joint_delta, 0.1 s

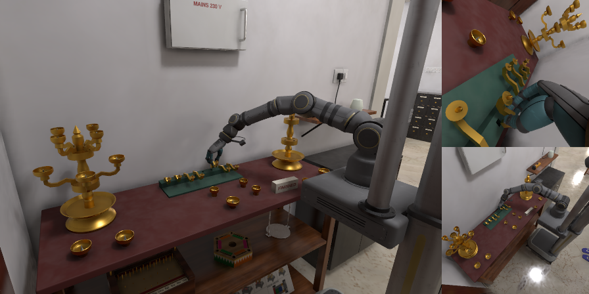R joints -8 69 23 51 17 42 -93, 607 281 74, 24 0 -97, 0 100 0, 4, tips 13 31 104, 20 48 105, 6 48 105. Torso joints 560. Base. Camera -350 845 523, 80 -51 -32, -53 -85 1

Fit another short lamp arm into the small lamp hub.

R503476496522505488524496t501508498i499495498m500496498
